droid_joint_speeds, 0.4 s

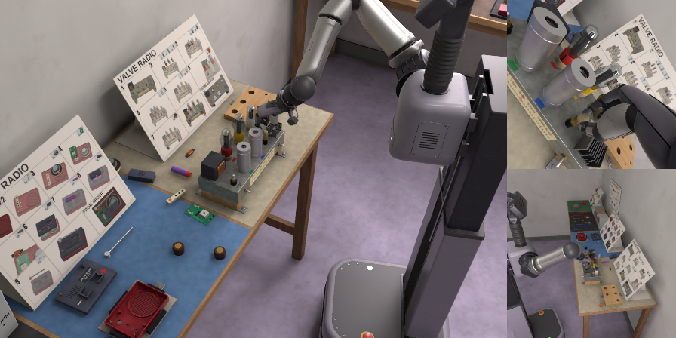R joints 131 30 39 124 -118 -54 110, 474 -78 132, 0 0 -100, 99 -15 0, 2, tips 10 30 104, 16 51 105, 5 37 61, -8 35 54. Torso joints 769. Base. Camera 311 1227 1289, 11 -70 -71, -99 -16 1

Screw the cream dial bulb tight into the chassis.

[0.00, 0.00, 0.00, 0.00, 0.00, 0.00, 0.00, 0.93, -0.005, -0.040, 0.009, -0.009, 0.040, 0.010, 0.000, 0.000, 0.000, 0.000, 0.000, 0.000, 0.000, 0.000, 0.000, 0.000]
